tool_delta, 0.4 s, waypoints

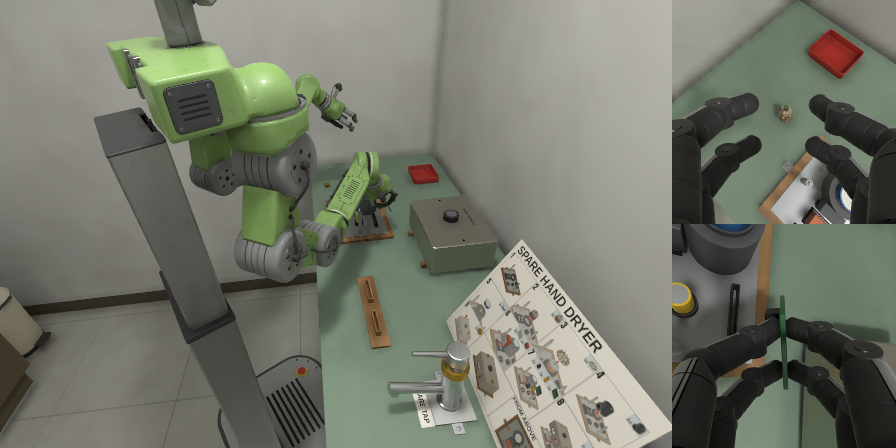R 113 660 1060, 27 79 55, 90 -41 15, 0, tips 19 -7 146, 18 7 147, -18 8 146, -18 -7 146. L 5 487 1350, 49 71 51, 72 0 -70, 36, tips 19 26 147, 18 -26 147, -18 -26 146, -18 26 147. Base. Camera 807, -5 58 82, 100 8 0

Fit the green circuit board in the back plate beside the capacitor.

R500500499500500500501t500513493i500479489m500482490r500520489 L500500499500500500499i500501500m500499500r500500500 B518516562
